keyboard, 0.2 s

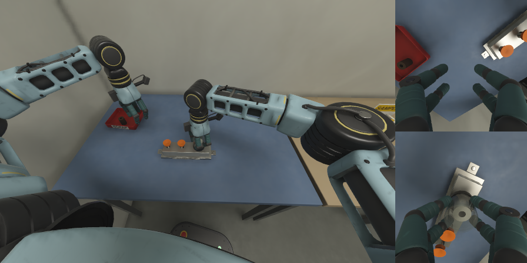R 5 437 313, 0 100 0, 38 -1 -92, 27, tips 19 -21 130, 19 22 130, -19 21 130, -19 -20 130. L -235 352 379, 1 100 0, 73 -1 -69, 40, tips 19 28 131, 19 -28 131, -19 -28 131, -19 28 131. Base. Camera 523, 0 77 64, 100 0 0

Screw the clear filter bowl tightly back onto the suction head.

R> f4 x15 middle 0 0 1
